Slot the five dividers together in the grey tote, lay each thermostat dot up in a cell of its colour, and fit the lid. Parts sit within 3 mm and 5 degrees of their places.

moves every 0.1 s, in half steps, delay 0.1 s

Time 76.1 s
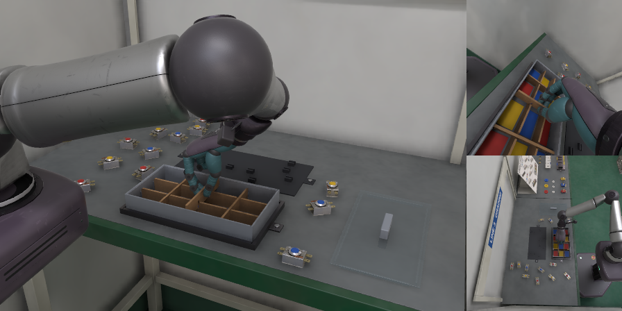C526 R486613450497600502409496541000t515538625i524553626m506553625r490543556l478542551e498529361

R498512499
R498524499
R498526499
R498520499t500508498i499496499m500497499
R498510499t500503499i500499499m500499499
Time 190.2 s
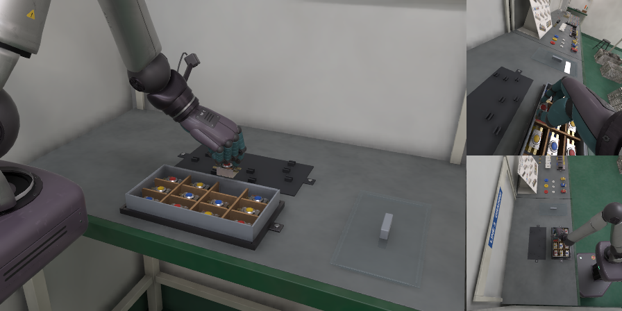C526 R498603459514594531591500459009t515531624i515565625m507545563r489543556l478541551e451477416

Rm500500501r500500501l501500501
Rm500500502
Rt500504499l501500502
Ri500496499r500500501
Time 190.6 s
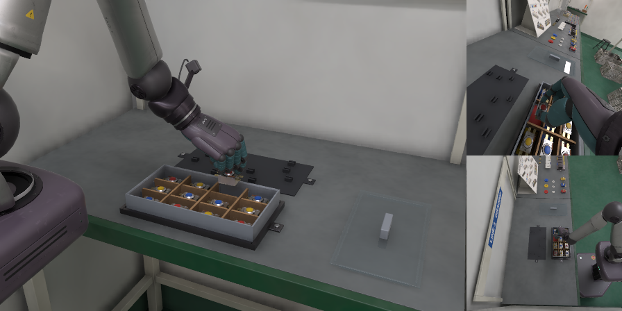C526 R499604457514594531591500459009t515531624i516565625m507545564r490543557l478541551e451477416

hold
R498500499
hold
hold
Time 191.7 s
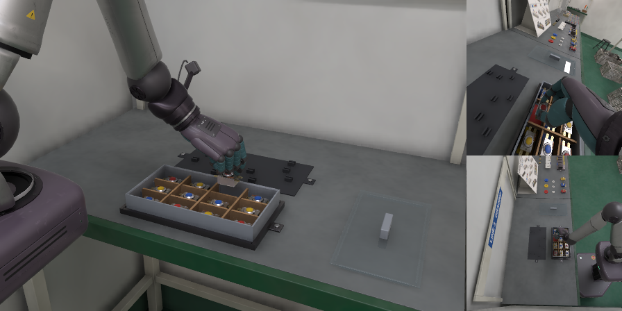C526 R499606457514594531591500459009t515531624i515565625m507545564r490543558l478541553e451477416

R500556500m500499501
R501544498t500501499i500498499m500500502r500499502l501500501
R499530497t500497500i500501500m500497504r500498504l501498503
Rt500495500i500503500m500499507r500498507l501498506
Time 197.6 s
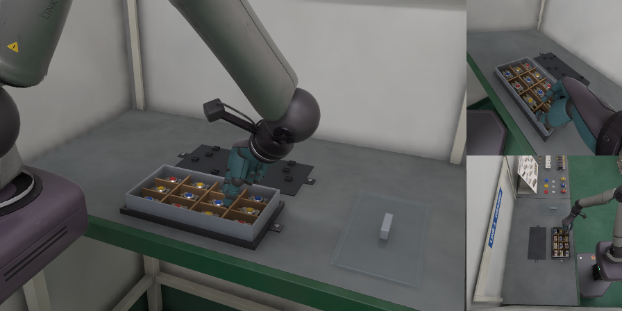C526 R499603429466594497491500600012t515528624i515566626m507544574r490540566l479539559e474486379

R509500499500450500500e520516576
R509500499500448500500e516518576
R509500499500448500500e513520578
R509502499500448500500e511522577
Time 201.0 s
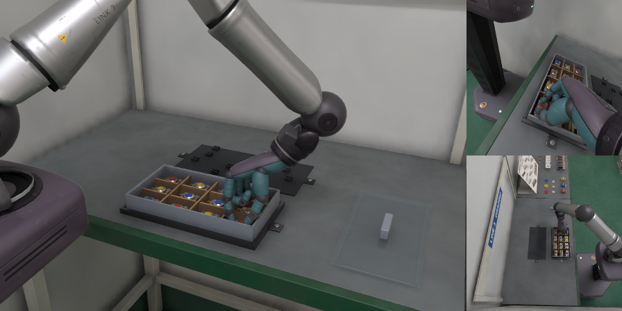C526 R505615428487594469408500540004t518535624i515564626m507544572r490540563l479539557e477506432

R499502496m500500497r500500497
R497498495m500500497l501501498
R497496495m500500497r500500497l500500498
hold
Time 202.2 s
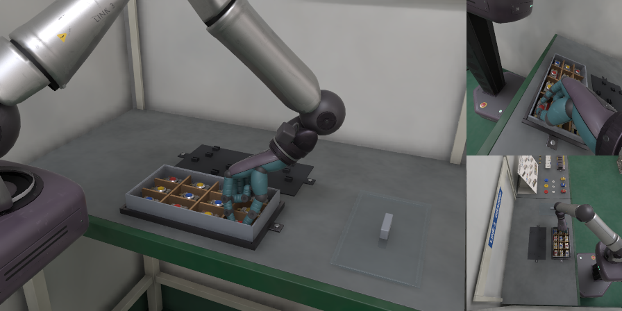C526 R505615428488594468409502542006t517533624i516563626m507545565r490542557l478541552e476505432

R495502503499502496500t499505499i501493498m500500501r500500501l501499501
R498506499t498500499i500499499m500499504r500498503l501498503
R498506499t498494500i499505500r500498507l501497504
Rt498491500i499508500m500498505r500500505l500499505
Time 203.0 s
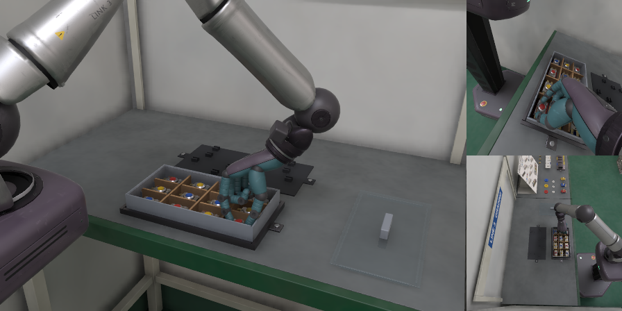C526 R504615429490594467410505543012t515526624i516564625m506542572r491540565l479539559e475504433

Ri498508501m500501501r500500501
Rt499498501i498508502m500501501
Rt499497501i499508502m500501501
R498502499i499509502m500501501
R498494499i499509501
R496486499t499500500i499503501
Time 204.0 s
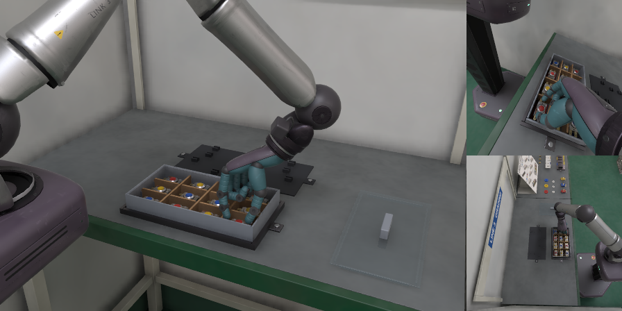C526 R504613429488594468409503542014t514527624i515568626m506543574r491541566l479539560e475503433

R498512499501498503500
R498514499
R499514497
R499510497
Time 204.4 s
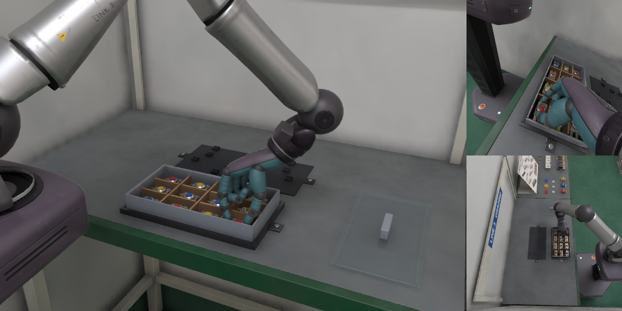C526 R503615429486594469409500541012t515528624i515566625m506543574r491541566l479539560e476506433

hold
Rt500499500
Rt500504500i500497500
hold
Rt500504500i500496500
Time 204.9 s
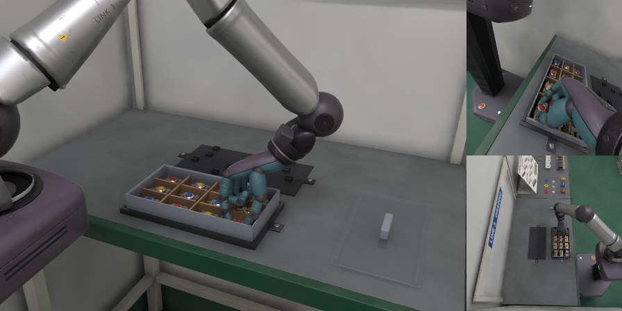C526 R504616429486594469409500541010t515529624i515565625m506543574r491541566l479539560e476506433

Rt499505500i500496500
Rt500501500i500498500
Rt500506498i501495498
Rt501512497i502490497m500500497r500500497l500500498
Rt501516495i502486495l501500497
R499500497m500500497
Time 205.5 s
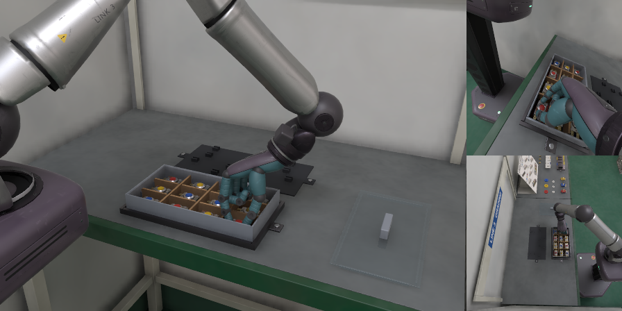C526 R504616429486594469409500541009t516530625i516563625m506544572r491541564l479539558e476506433

R497496497m500500497r499500497l501501497
R496494499m500500497
R498494499t501513496i502488496m500500497r500500497l500500498
Rt500509498i501493498m500500497r500501497l500500498
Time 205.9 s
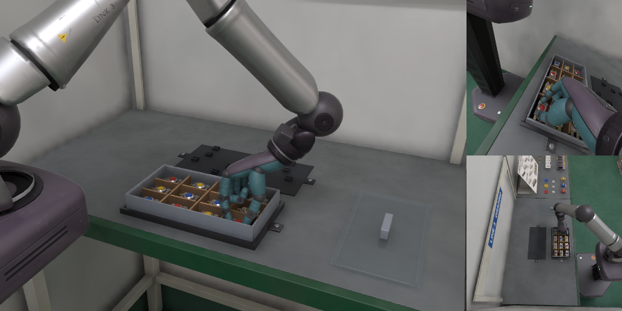C526 R503615429486594469409500541009t516530625i515563625m506544569r490540561l479540555e476506433

Rt500507498i501494498m500500497l500500498
R499498497m500500497r500501498l500501498
Rm500501498r500501499
hold
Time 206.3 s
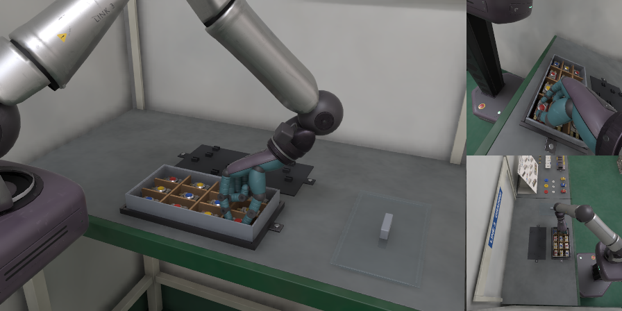C526 R503615429486594469409500541009t515530624i515564625m506544565r490542558l478540552e476505433

hold
R501498498497502495500
R503496499497504491500
R501498498497504491500
Rm500500501
R499504497t500504499i500496499m500500502r500500502l500500501
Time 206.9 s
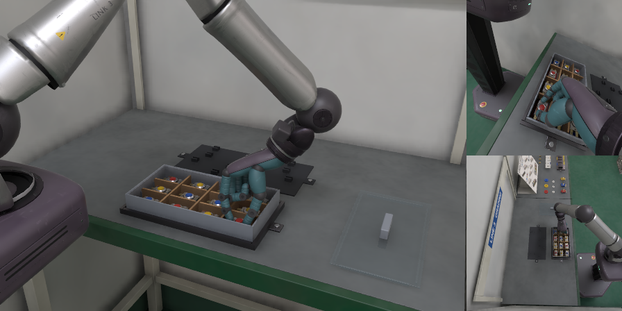C526 R504615429489594468409504542009t515530624i515564625m506545564r490542558l478541552e475504433

R498504499t500499500i500501500m500497504r500500504
Rt500496500i500504500m500499504r500499504l500499505
R498502499t500495500i500505500m500500507l500499504
Ri500503500r500500502
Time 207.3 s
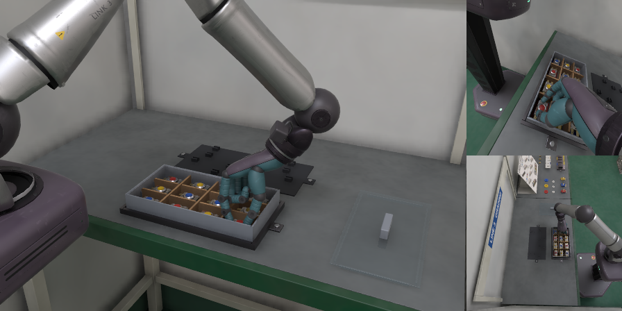C526 R504615429490594467410505542010t515529624i515565625m507543568r490542561l478540554e475504434

Rm500500504r500500502l500500502
Ri499503501
Rr500500502l501500502
R499486497t499497500
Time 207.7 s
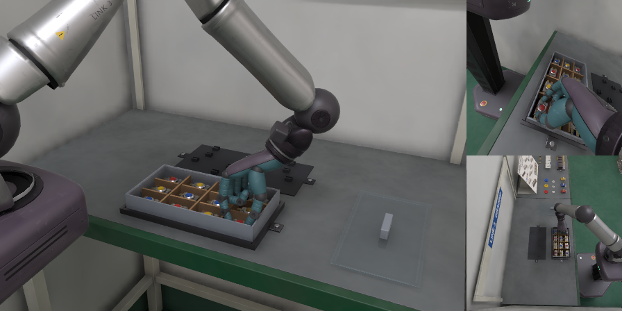C526 R504615429490594468410505542013t515527624i515567625m507543574r490541564l478539558e475504434

R498462499i499504500r500499501
R494440513i499503500r500499501
R483426534t500499500i500501500e462456494
R470432562t500501500i500499500e455460503
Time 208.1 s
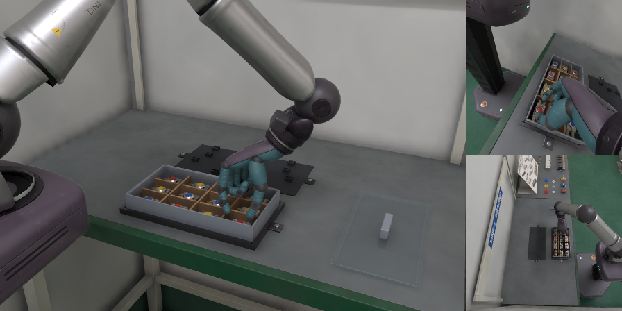C526 R504609430490594468410505542018t515524624i515570625m507543574r490540566l479539559e473502433

R461446584e454470513
R454464599e457484522
R452478606i500499500e464494528
R451490608e469504532
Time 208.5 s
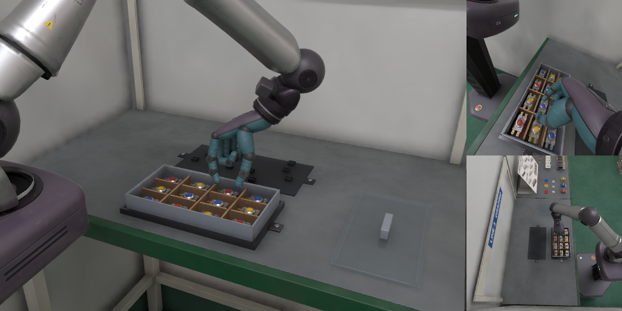C526 R498601443490594467410505542016t515525624i515569625m507543574r490540566l479539559e466496434

R451502608500500500500e474512536
R455516597
R463526578
R475528551
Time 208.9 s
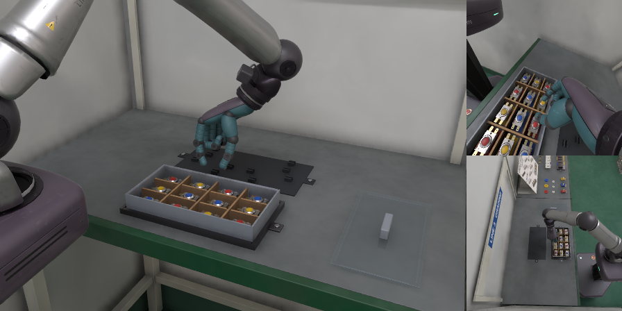C526 R490602462490594467409505542016t515525624i515569625m507543574r490540566l479539559e460498441

hold
hold
hold
hold
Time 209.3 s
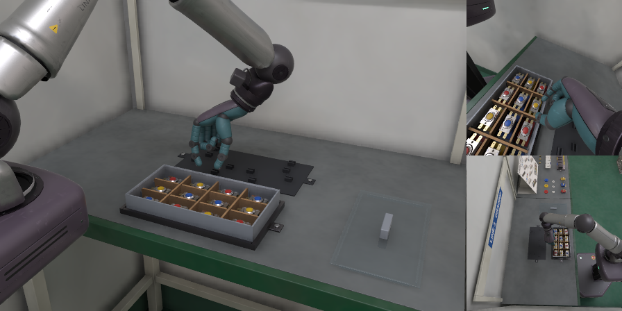C526 R488605465490594467409505542016t515525624i515569625m507543574r490540566l479539559e460500443

R479494502501500503500i500499500
R456488507503500505500t501504499i501495499
R422484513505500510500t500502500i500497500
R403486515507498513500t500504499i500495499
R408502513506498514500t501509498i501491498m500500497r500500497l500500498
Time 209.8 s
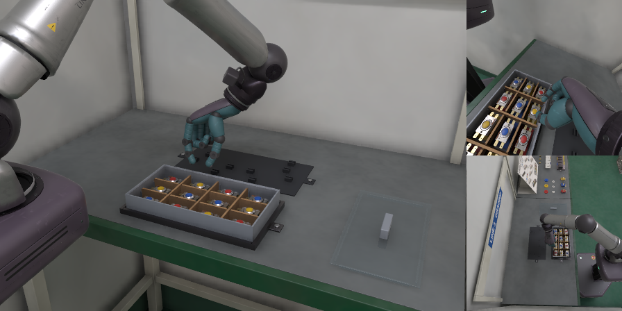C526 R483604467488594468409503542012t515527624i515566625m507543574r490540566l479539559e458498443

R430516509t500501500i500498500m500501500r499500500l500499500
R458520506502500507500t500504499i500496499m500500499r500500499l500500499
Rt499495501i499506501m499500502r500500502l500500501
R492504499501500503500
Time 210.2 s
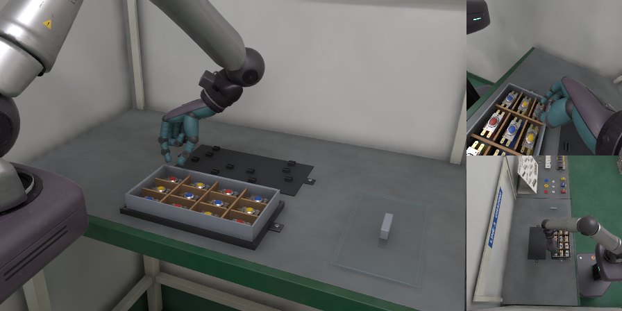C526 R470605469482594470409496541006t515532623i516561624m507543573r490540565l479539559e454496443

hold
Rt500498501
hold
R501510498
R501530498
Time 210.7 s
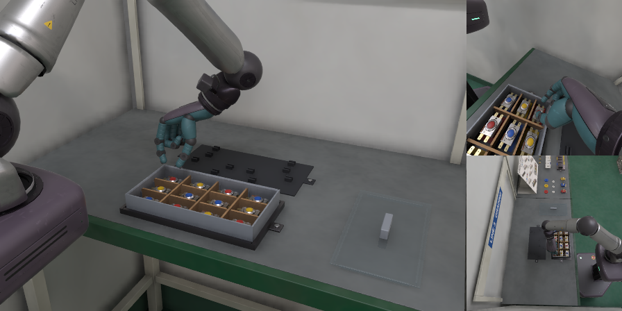C526 R469606469481594471409495541012t515527624i515565625m506543574r490540566l478539559e454496444

R501546498e521528513
R501554498
R501548498
R501532498
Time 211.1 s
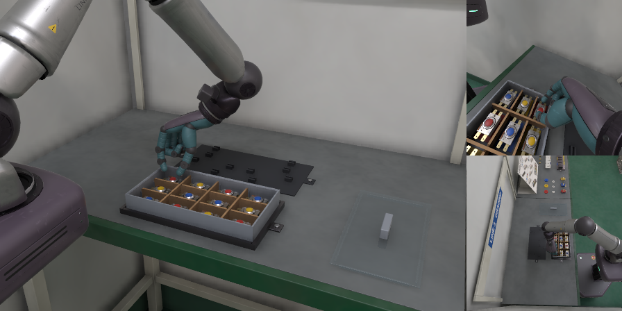C526 R469612469481594471409495541012t515527624i515565625m506543574r490540566l478539559e457500445

R499516497
hold
hold
Rt499504500i500496500
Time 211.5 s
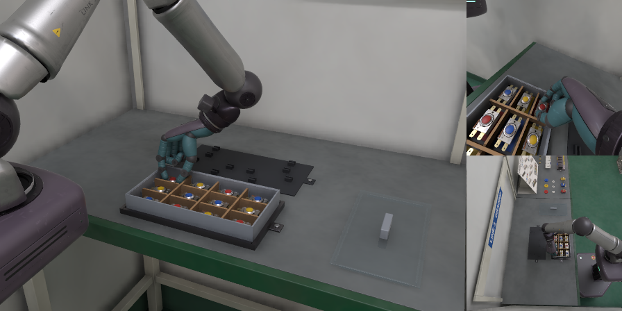C526 R469616469482594471409495541011t516529624i515566625m506543574r490540566l478539559e458502447

hold
Ri500501500
Rt499504500
Rt499504500
Rt499504500
Rt499500500
Rt499505498i500494498m500500499r500500499
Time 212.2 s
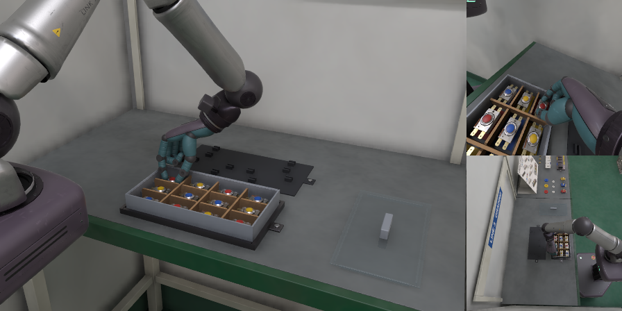C526 R469616469482594471409495541007t516533624i515567625m506543572r490540564l479539558e458502446

Rt500510496i501489497m500500497r500500497l501500498
Rt500514495i502485496
Rm500500497r500500497l501500497
R499498497m500500497r500500497
R499494497m500500497r500500497l501500498
Rm500500497r500500497l500500498
R498494499t500510497i501490497m500500497r500500497l500500498
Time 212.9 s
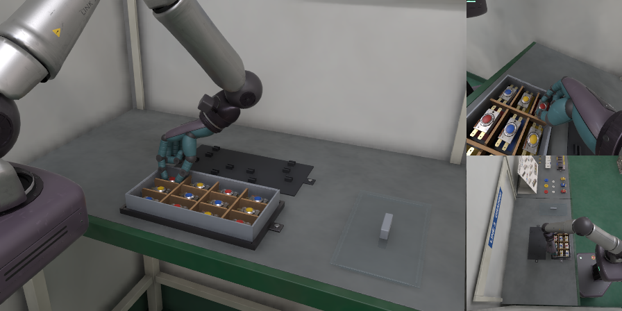C526 R469615469481594471409495541007t515533624i515567625m506544568r490540560l479539555e458502446

Rt500506499i501493499m500500497l500500498
Rr500501498l500501498
R499498497m500501498
Rm500501499r499502500
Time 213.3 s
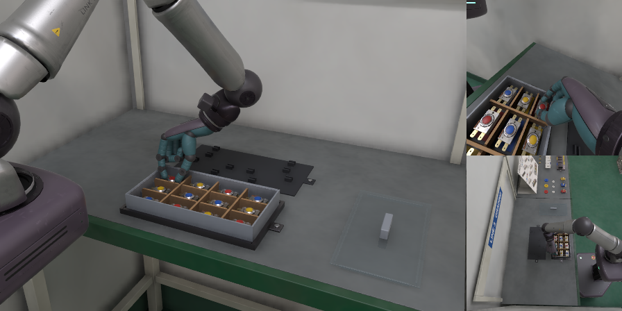C526 R469615469481594471409495541008t515532625i515566626m506544565r490541558l479540552e458502446

R501498498
R501496503
hold
R499498502
R498502499t500505498i500495498m500500502l500500501
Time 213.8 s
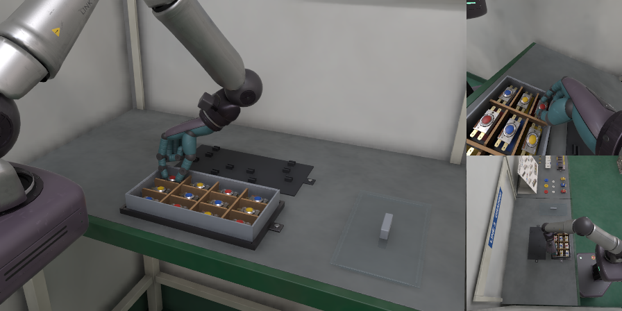C526 R469615469481594471409495541008t515532625i515566626m506544564r490542558l479540552e458502446

R499504497t500500499i500498499r500500502l500500503
R501504498t500495500i500501500m500499507r500500504l500499503
Rt500493500i500503500m500500504r500499503l501499506
Rm500500503r500500502
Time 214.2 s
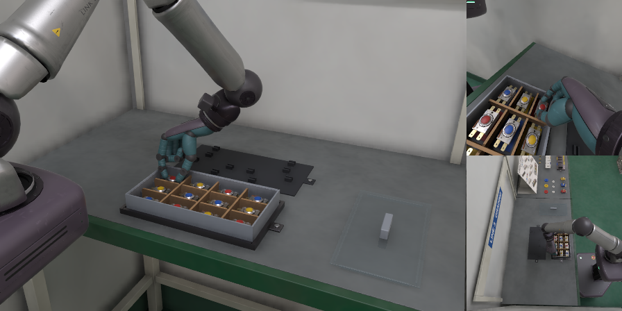C526 R469615470481594471409495541010t515530624i515566625m506543569r490542561l478540555e458502447

Rm500500502r500500502
Rm500500502r500500502l500500501
Rt500495501m500500502r500500502
Rm500500502
Rt500494501m500500502r500499501
R499496497t500494501i499502501m500500502r500499501
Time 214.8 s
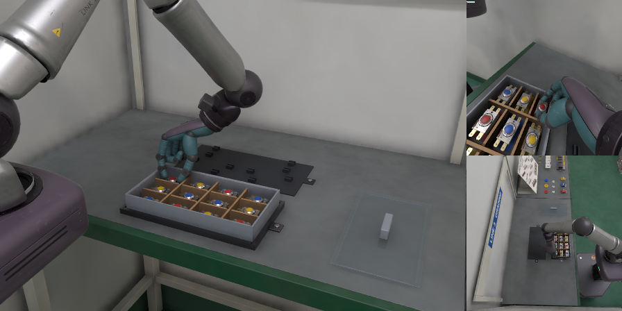C526 R469615470481594471409495541012t515528624i516567625m506543573r490541565l478539559e458502447

R499474497t500493501
R505452497r500500501
R530438499t500494501
R559442500t500500499i500499499
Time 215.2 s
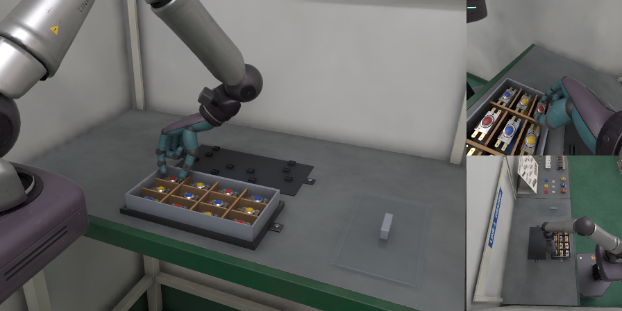C526 R469611470481594471409495541019t515522625i515569626m506543574r490540566l479539559e457500446

R586456500t500503499
R598474502
R590492501t500502500
R573504500
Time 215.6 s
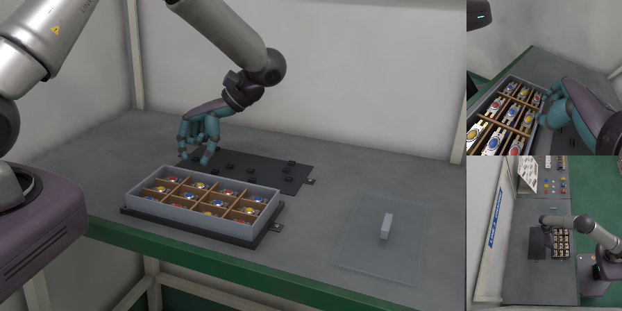C526 R484604470481594471409495541017t515524624i515568625m506543574r490541566l479539559e462503444

R547506498
hold
hold
hold
